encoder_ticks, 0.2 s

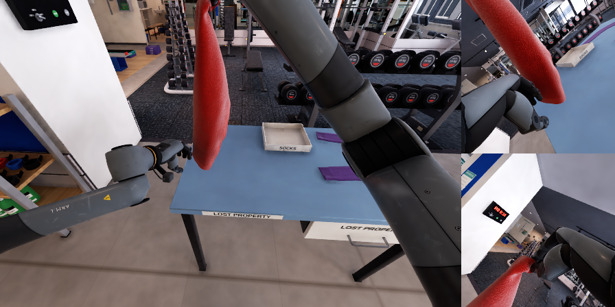R joints 87 19 -29 80 33 -62 31, 688 109 1407, 59 38 -71, 60 39 70, 0, tips 17 34 123, 24 50 125, 6 48 125, -13 48 121. L joints 15 78 -33 132 22 -44 61, 560 214 974, 34 -9 -94, -91 23 -35, 35, tips 17 -21 123, 26 -72 124, 6 -73 124, -15 -74 121. Torso joints 640. Base. Camera 133 9 1403, 75 8 -66, 10 -99 0
3042,2268,1723,2959,2427,1340,2405,0,17,34,123,24,50,125,6,48,125,-13,48,121,2220,2939,1673,3548,2298,1549,2746,35,17,-21,123,26,-72,124,6,-73,124,-15,-74,121,640,0,0,2048

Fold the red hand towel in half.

3041,2268,1723,2960,2425,1341,2406,0,21,70,106,22,27,113,6,37,119,-12,48,120,2218,2940,1674,3549,2297,1550,2747,35,17,-21,123,26,-73,124,6,-74,124,-15,-74,121,640,0,0,2048
